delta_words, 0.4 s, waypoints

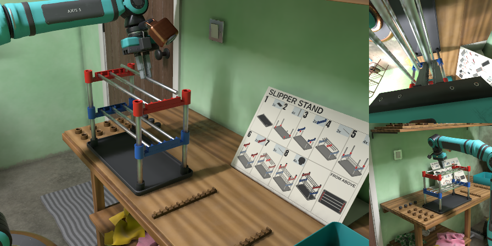R -117 359 1159, 20 94 -28, 81 0 59, 11. Base. Camera 671, 1 41 91, 100 -2 0

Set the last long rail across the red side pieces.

R left 1 down 12 close 11
